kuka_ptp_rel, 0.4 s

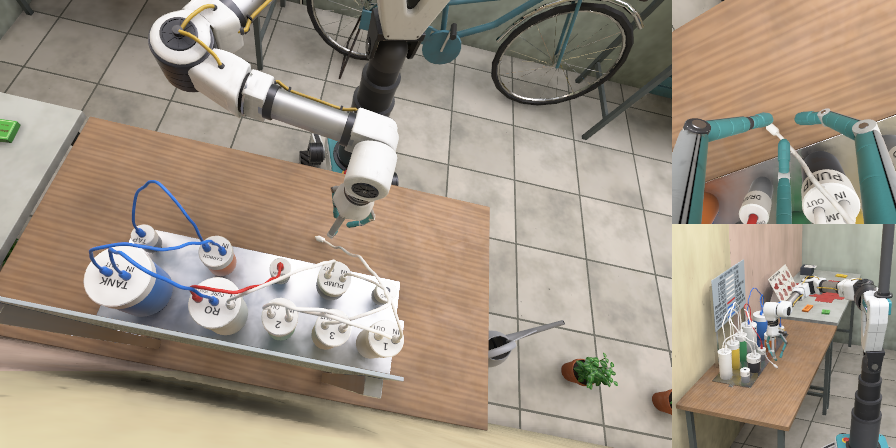R joints 78 51 -89 118 82 -89 49, 491 -202 107, -9 -2 -100, 95 31 -9, 30, tips 0 -22 199, 19 10 200, -19 11 199. Torso joints 368. Base. Camera 808 -358 909, -36 17 -92, 13 98 13

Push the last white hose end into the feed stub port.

PTP_REL {A1 -2.04, A2 0.87, A3 -2.11, A4 -2.34, A5 -2.51, A6 2.66, A7 -5.27}
GRIP(30.3)
